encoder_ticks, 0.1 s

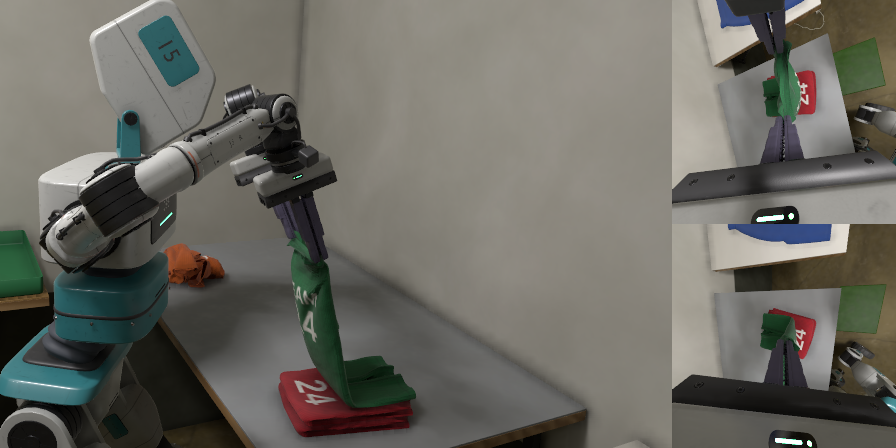R joints 133 52 -99 100 110 -92 -62, 476 -232 351, 34 12 -93, -86 -36 -36, 4. L joints 126 -3 -83 82 101 -94 19, 422 -105 350, 42 -7 -91, -85 -39 -36, 3. Torso joints 317. Base. Camera 498 -1388 725, 0 96 -27, 100 2 8
3564,2635,923,3189,3304,1005,1337,4,3486,2018,1105,2980,3198,977,2265,3,317,0,0,2048

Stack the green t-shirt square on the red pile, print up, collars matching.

3551,2649,916,3209,3309,999,1341,5,3474,2015,1095,2988,3220,991,2278,2,317,0,0,2048
